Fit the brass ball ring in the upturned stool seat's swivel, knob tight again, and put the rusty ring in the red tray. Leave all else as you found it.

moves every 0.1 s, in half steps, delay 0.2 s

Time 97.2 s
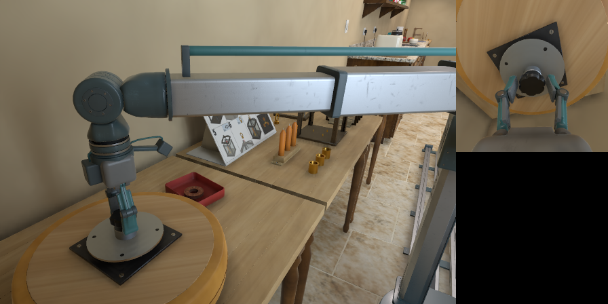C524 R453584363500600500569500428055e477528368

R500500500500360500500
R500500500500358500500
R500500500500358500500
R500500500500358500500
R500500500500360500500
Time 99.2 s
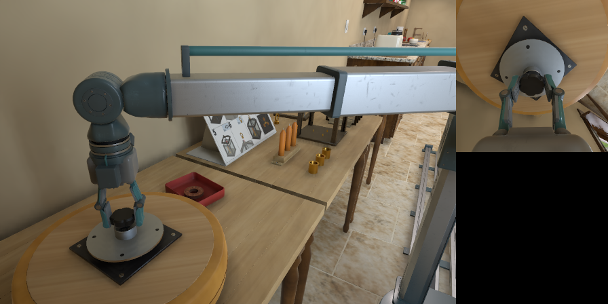C524 R453584363500600500600500500045e477528368

R500500500500634500500
R500500500500634500500
R500502500502636499500
R500502500502636499500
R500502500502634499500
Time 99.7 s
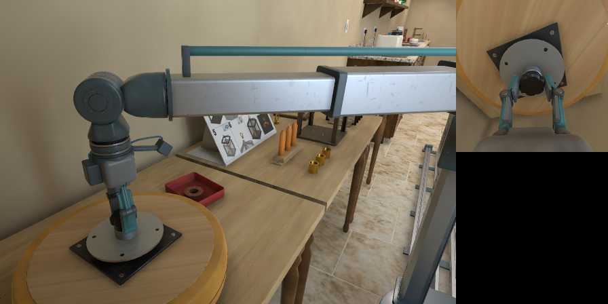C524 R453584363500600500554500416045e477528368

R500502500502634499500
R498502501502634499500
R498502501502634499500
R498502501502634499500
R500502500502632499500
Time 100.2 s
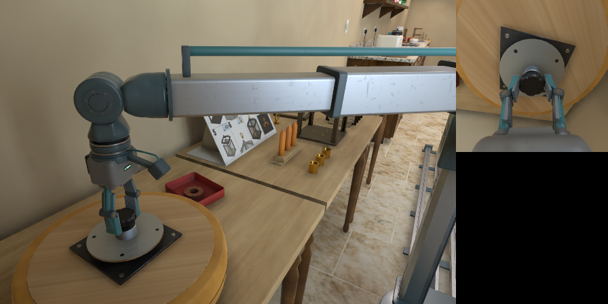C524 R453584363500600499459499409045e477528368

R500502500502622499500
R500502500502608499500
R500500500502588499500
R500500500502572499500
R500500500499546498500
